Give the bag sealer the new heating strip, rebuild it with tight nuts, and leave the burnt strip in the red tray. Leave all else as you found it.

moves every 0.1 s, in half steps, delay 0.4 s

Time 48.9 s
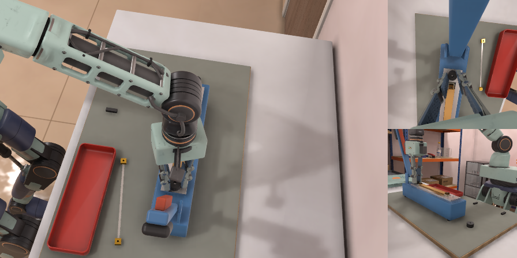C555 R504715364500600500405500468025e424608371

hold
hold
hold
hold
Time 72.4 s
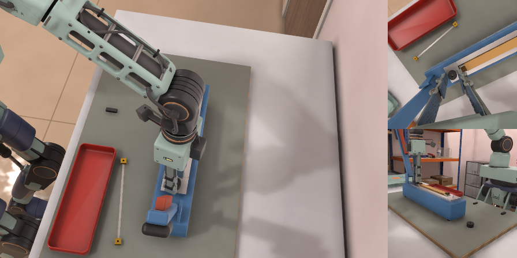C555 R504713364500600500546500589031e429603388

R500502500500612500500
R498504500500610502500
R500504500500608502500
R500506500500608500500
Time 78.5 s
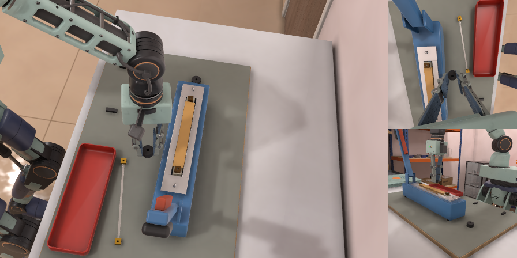C555 R487713385501600499400501501023e414594381

R455534555500598500500
R457534552500590500500
R461536548500572500500
R466538542500552500500
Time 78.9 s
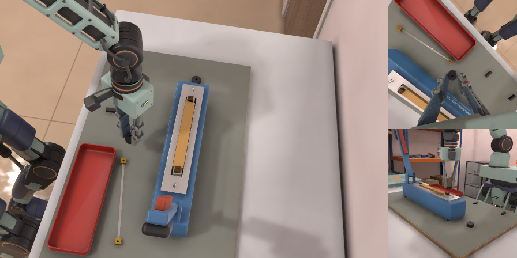C555 R477720398500600500429500571023e414589393

R476538531502530500500
R485540519502514500500
R492532508
R496522504500500500513
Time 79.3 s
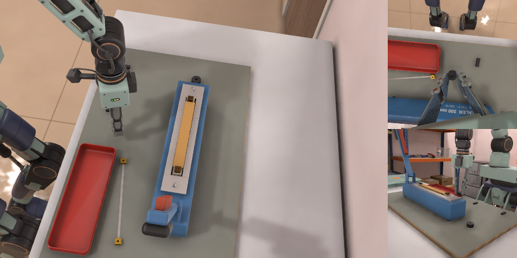C555 R468728409500600499483501598023e415587403

R500510500
hold
hold
hold
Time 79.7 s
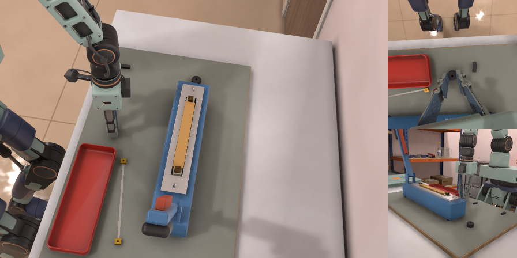C555 R465736413500600500493500600023e419589406

hold
R500482500
R502462500500502500532
R512452497500508500500
R529450492500520502500
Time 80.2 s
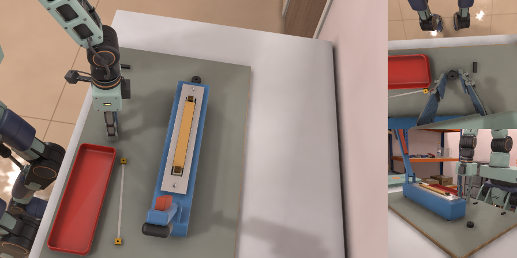C555 R465737413500600500493500600036e420590406

R547452487500548502500
R561452481500576500500
R571454478500596500500
R578456474500608500500
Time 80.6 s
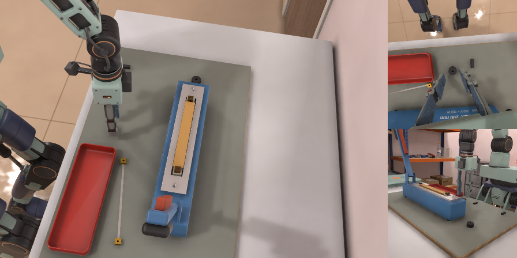C555 R467728412500600500497500600050e415587407

R580462475500612500500e529518510
R582466475498610500500
R578474474498602500500
R569482480500588498500
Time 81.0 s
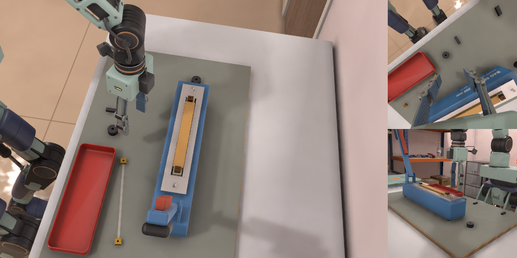C555 R481718408499600500555500583068e416587409

R563486480500570498500
R555494481498548498500
R541504486498526498500
R525512491500510498500
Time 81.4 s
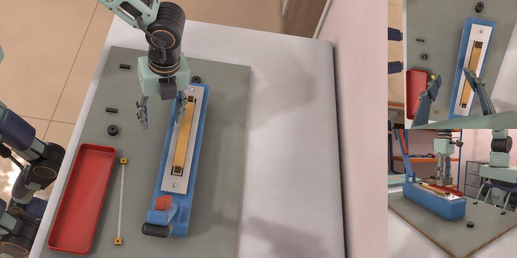C555 R498711402499600500598501519068e423592412

R512508495
R504504498500500500500
hold
hold
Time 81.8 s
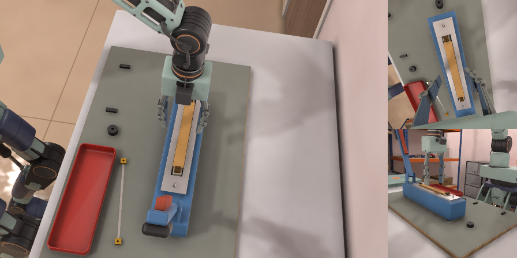C555 R508710399500600500599500487068e431598413

hold
hold
hold
R502516502500502500500
R502530502
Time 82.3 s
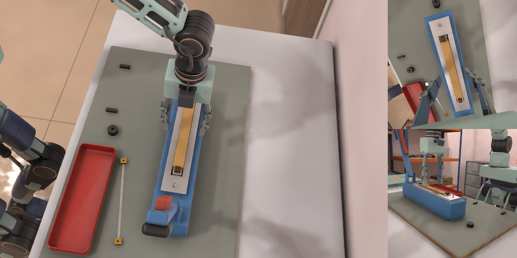C555 R509711398500600500599500487068e432600413

R502532500
R500524500
R500514500
hold
hold
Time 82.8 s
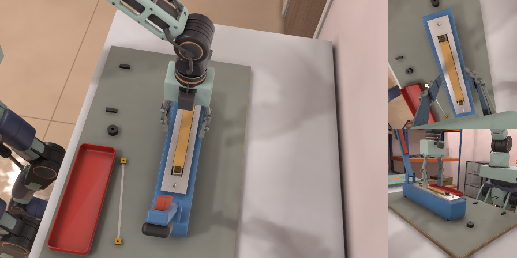C555 R509715399500600500599500486068e434601413

R500498500500500500479
hold
R500500500
hold
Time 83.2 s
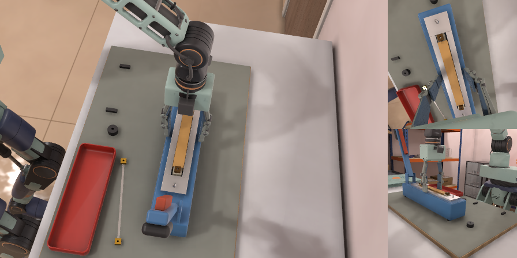C555 R510718399500600500599500486068e435602413

hold
hold
hold
hold
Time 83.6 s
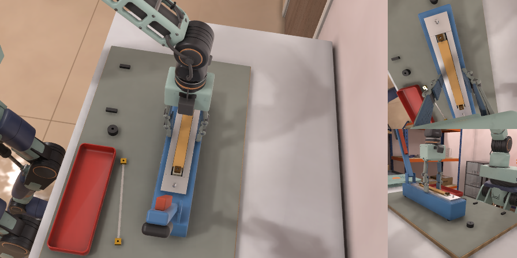C555 R510718399500600500599500486055e435602413

R500488500
R500474500
R500464500
R496464504
R479472517
R460482534
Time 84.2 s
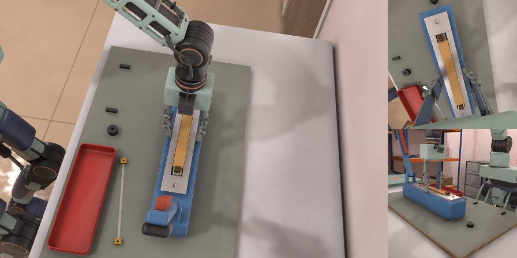C555 R509717399499600500599501486055e435602413

R443498555
R434514570
R435526580
R443534585
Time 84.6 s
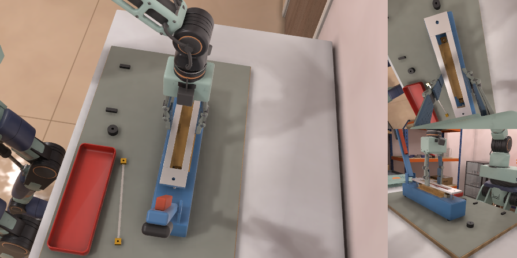C555 R508710400500600500599500486055e431598414

R453542585
R459548584
R467556578
R476562573500498500500
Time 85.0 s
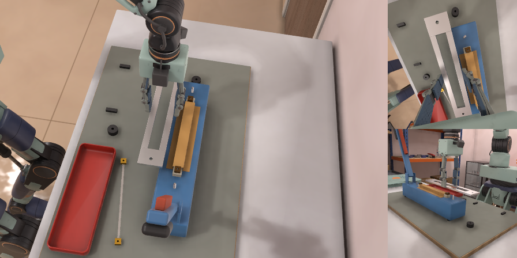C555 R495713414500600500599500486055e422591420

R487560551
R494556530
R499540512
R500524502500500500513
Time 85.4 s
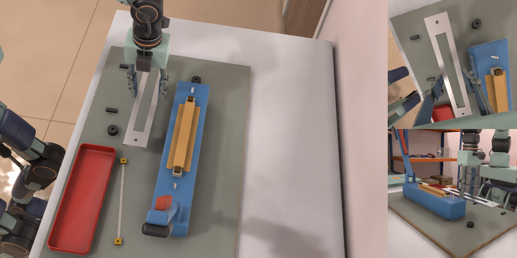C555 R485724433500600500599500486055e422592428

R500512498
hold
hold
hold
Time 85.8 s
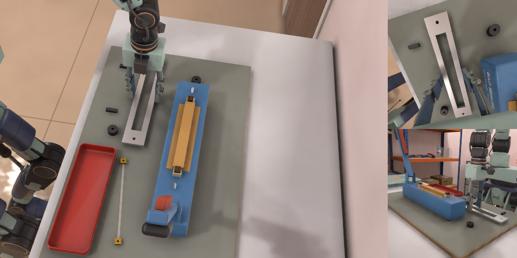C555 R484736441500600500599500487055e428597433

hold
R500480500500500500468
R500458496
R503438478
R511428455
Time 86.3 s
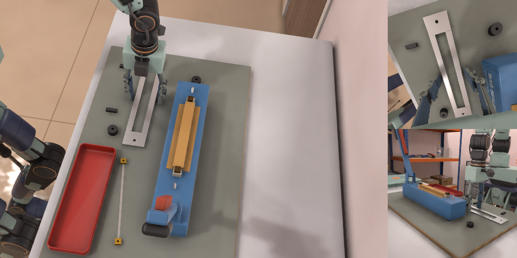C555 R484737440500600500599500487068e429598433

R522428431
R529438416e487482451
R539450412
R549456413500502500500
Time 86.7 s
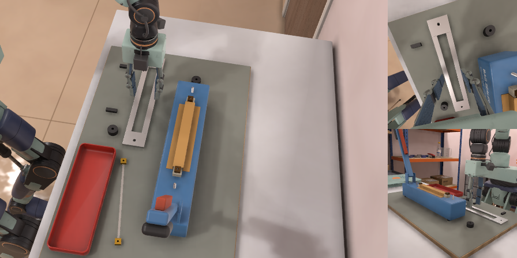C555 R484729439500600500599500487046e424594432

R557464413
R563472417
R564484430500500500500
R559494445
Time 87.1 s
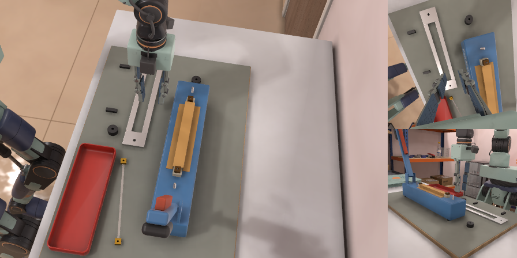C555 R490715421500600500599500486036e421590422

R542506464
R525514479
R510510493
hold
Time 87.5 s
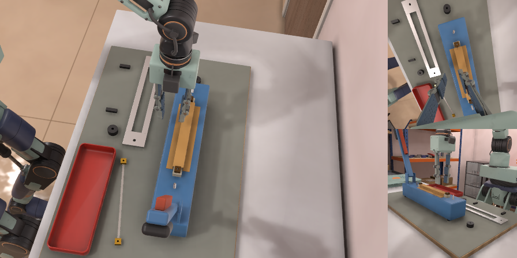C555 R503709404500600500599500486036e427595415

hold
hold
hold
hold
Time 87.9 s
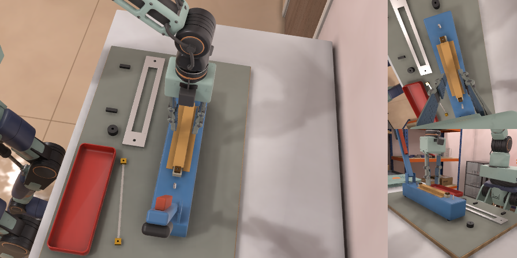C555 R510711399499600500599501486036e433600413

hold
R500516500
R500532500
R500536500
R500526500
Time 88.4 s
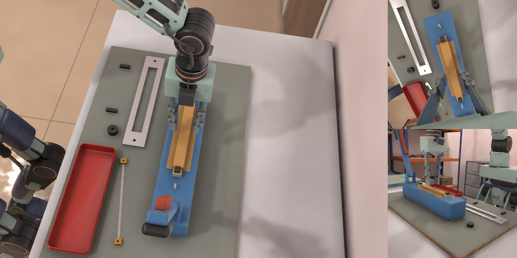C555 R510710399500600500599500486036e432599413

hold
R500502500
hold
R500500500500502500485
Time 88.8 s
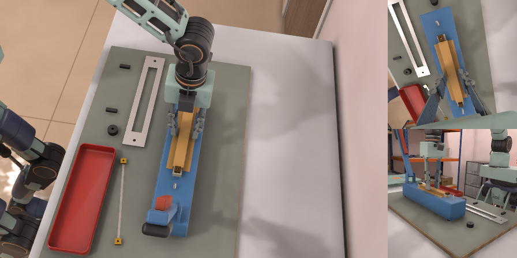C555 R510716399500600500599500486036e434601413

hold
hold
hold
hold
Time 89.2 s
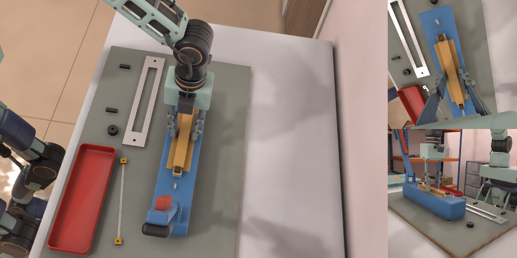C555 R509717399500600500599500486036e435602413

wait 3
R500486500
R500472500
R504466500
R512470499
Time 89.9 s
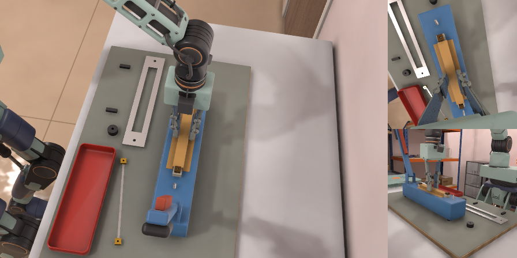C555 R509717399500600500599500485024e435602413

R541480492
R569494486
R587522483500498500500
R589548483
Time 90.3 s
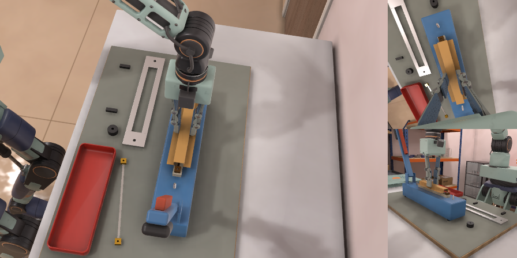C555 R510712399500600500599500485024e433600413

R569572488
R545588493
R524584495
R510572499
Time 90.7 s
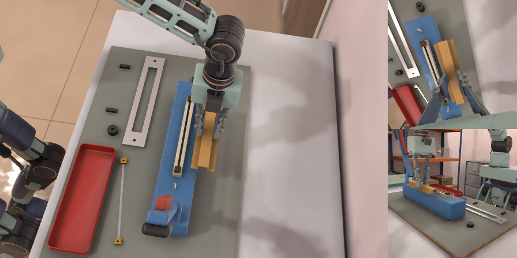C555 R525713396500600500599500486024e442610411

R502550500
R500528500500500498512
R500512500
hold
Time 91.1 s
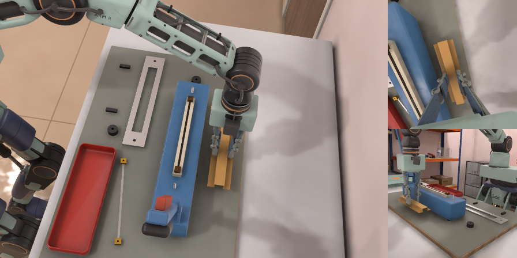C555 R534731394499600500599501486024e452629409

hold
R500500500
hold
hold
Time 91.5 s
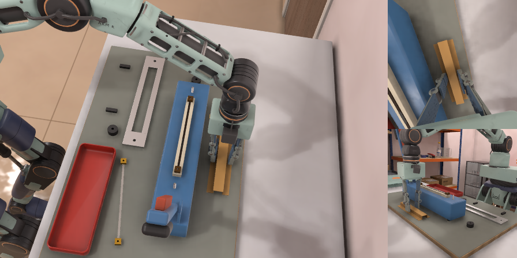C555 R534736394500600500599500486036e453632409

R500484500
R500466502500500500488
R502446508
R501434520
R494430542
R482434561
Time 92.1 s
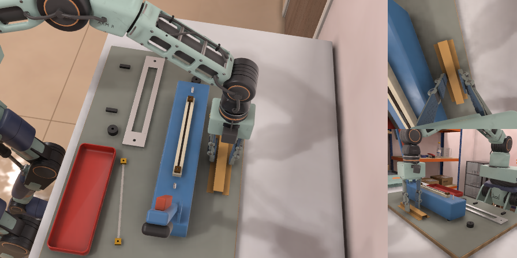C555 R534735394500600500599500486036e453632409

R468442572
R456452572
R444462569
R440472565
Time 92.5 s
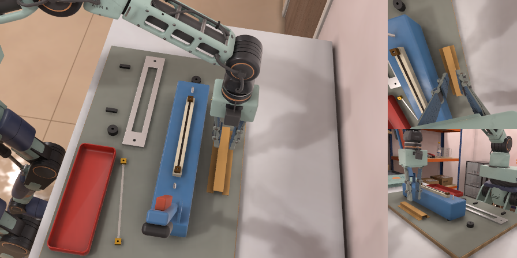C555 R534722399501600500599499486024e450624411

R443482553
R450492541
R464500526
R479506515
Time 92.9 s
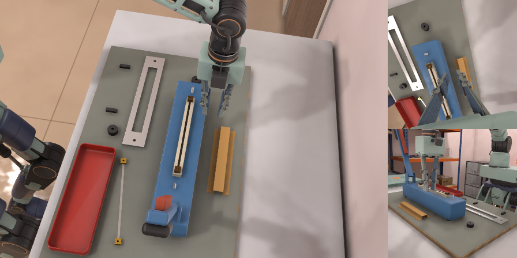C555 R525711414501600500599499486024e441610420

R490506505
hold
hold
R502500500
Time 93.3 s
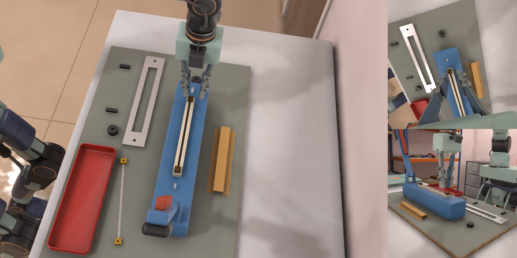C555 R514709423501600500599499486024e433601424

hold
hold
hold
R500514502
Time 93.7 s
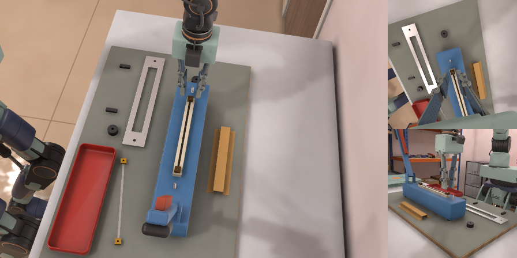C555 R513709424501600500599499486024e433600425

R502528502
R502528502
R502520500
R500510500
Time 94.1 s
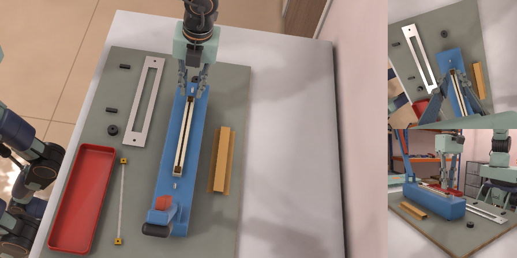C555 R513710424501600500599499486024e433601425

hold
hold
R500500500500500500485
hold
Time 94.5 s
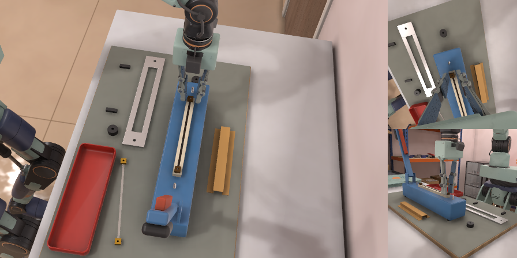C555 R513715425500600500599500486024e435603425

hold
hold
hold
hold
R500500500500500500494
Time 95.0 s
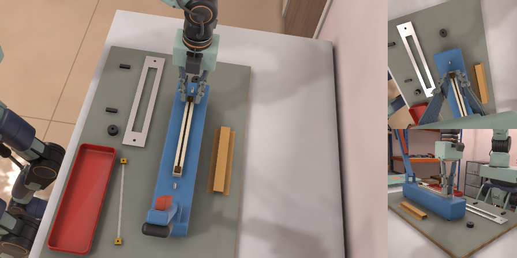C555 R513715425500600500599500486016e435603425

hold
hold
hold
hold
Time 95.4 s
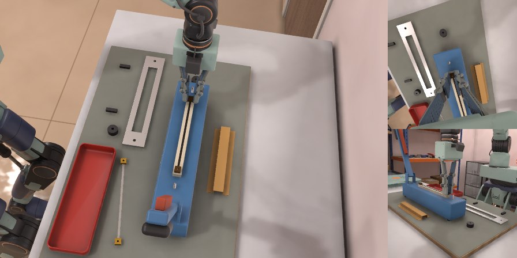C555 R513715425500600500599500486013e435603425

R500486500
R498474500
R490472493
R477478485
R452490471
R428502458
